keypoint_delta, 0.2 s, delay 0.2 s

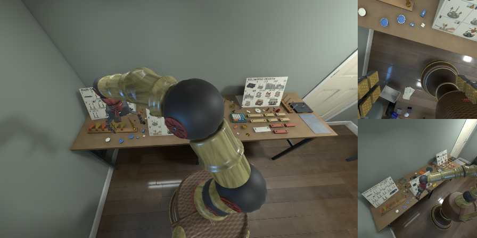R -286 571 387, 0 100 0, 93 0 36, 132. Base. Camera 937, 0 79 61, 100 0 0

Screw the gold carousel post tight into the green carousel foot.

R495506510538501513462501487
